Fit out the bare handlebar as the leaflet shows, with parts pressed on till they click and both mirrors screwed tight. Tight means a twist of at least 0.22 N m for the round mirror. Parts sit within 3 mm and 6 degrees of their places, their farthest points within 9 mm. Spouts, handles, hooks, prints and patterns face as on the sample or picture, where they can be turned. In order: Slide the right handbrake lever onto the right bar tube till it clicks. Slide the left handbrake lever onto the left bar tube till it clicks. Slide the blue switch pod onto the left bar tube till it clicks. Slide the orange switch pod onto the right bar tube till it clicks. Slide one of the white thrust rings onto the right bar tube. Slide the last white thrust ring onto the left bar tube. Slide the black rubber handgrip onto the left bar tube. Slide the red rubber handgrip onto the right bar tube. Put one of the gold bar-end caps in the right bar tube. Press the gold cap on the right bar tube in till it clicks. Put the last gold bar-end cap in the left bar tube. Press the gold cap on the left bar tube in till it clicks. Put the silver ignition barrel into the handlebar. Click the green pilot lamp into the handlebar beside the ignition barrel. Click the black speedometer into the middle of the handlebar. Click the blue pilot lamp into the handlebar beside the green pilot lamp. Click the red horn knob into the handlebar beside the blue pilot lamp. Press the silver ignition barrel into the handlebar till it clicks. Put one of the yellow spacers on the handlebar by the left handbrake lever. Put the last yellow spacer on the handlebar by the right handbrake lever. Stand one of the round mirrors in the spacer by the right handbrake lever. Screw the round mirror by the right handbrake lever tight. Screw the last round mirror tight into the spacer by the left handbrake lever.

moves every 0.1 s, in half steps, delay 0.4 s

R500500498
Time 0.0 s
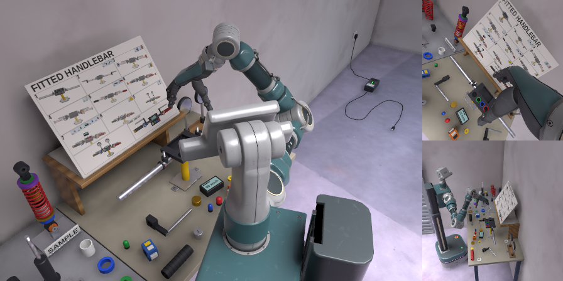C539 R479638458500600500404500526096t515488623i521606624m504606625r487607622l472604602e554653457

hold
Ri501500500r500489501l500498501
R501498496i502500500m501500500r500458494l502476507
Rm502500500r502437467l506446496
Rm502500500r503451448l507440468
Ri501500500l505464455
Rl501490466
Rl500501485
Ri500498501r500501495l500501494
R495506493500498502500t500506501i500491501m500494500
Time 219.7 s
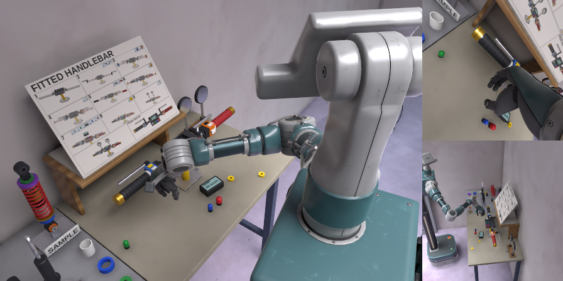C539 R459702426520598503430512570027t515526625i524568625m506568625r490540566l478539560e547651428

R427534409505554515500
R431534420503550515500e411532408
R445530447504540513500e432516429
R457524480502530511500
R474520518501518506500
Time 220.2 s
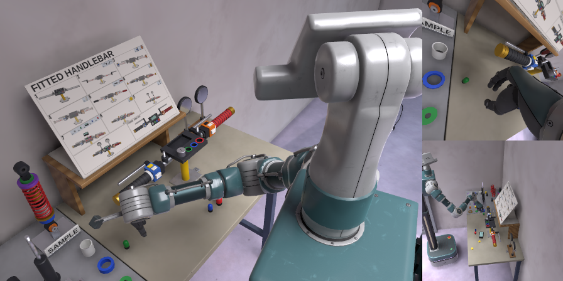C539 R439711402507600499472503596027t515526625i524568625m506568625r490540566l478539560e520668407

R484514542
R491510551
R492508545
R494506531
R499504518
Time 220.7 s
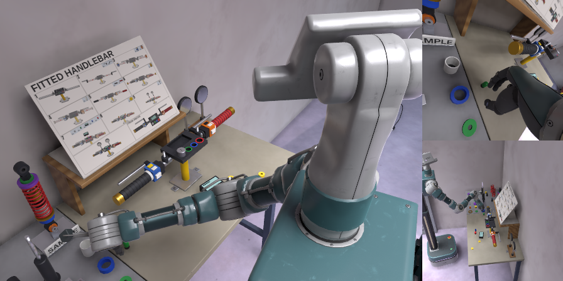C539 R428718400500600500495500600027t515526625i524568625m506568625r490540566l478539560e510669397

R501500506
hold
hold
R500500498
hold
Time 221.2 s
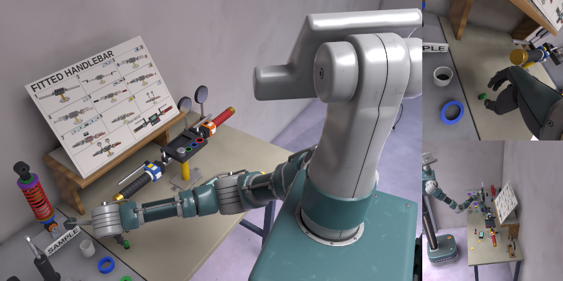C539 R427719408500600500495500600027t515526625i524568625m506568625r490540566l478539560e510668399

hold
Re493482517
R501498496e488468530
Re486460534
Re484460530
Re483458527
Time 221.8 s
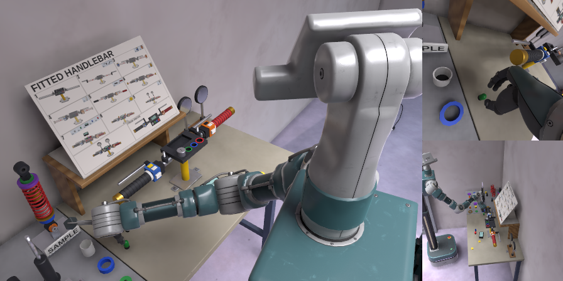C539 R427720408500600500495500600027t515526625i524568625m506568625r490540566l478539560e510667400

Re484460523
hold
hold
hold
R502500498
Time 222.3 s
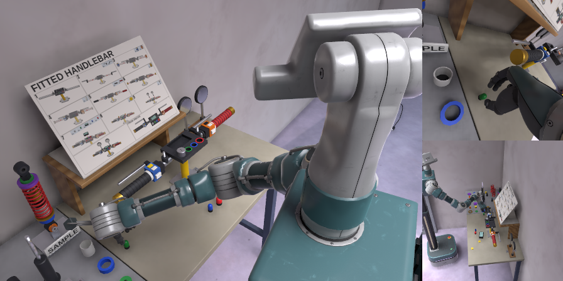C539 R427719408500600500495500600027t515526625i524568625m506568625r490540566l478539560e506657408

R502508498
R502518498
R500528498
R501532496
R501528496
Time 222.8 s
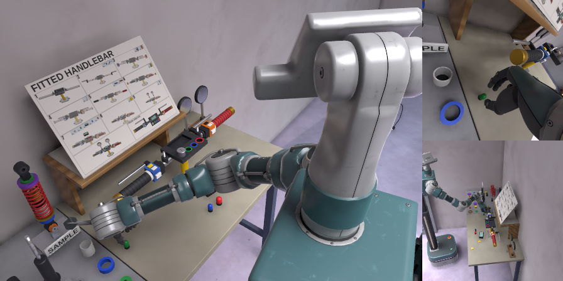C539 R427721408500600500495500600027t515526625i524568625m506568625r490540566l478539560e506656408

R501518496
R500508498
hold
hold
hold
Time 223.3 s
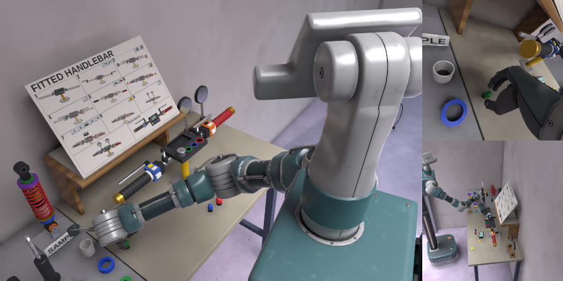C539 R427727408500600500495500600027t515526625i524568625m506568625r490540566l478539560e506659406

R502500498t500506500i500495500m500496500
R502502498
Rt500506500i500495500m500496500
R500500498t500505500i500495500m500496500
Rt500505500i500495500m500496500
Rt500505500i500495500m500496500
Rt500500499i499500500m500496501
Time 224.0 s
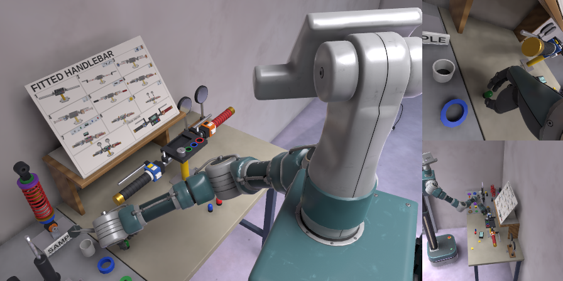C539 R427728408500600500495500600018t515531625i524563625m506564625r490540566l478539560e506659405

Rt501503499i499498499m499500500
Rt501510497i499495498m500498498r500500499l501500499
Rt502516495i499492497m500496497r500500497l501500497
R500498498t502517494i499491497m500494497
R500490498r500500497l501500497
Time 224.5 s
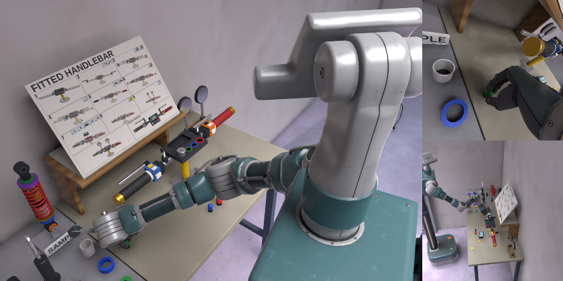C539 R427728408500600500495500600012t514533625i524560626m506559626r490540566l478539560e506659405

R501482496i498491497m499493497r500500497
R503468492l500500498e496486511
R503460484i498490497r500500497l500500498
R505458470
R506464454r500501497l500501498
